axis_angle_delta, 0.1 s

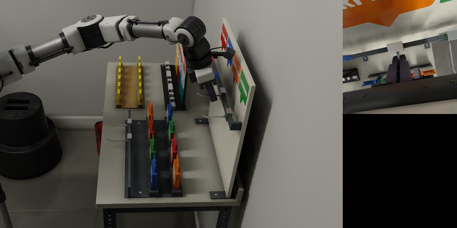R 923 -86 280, 38 -1 -92, 0 -100 1, 3. Base. Camera 677 -1064 971, 10 79 -61, 99 -8 6

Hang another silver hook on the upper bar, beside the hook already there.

position: 0.0 0.0 -0.3; gripper: 0.0
base: 0.0 0.0 0.0
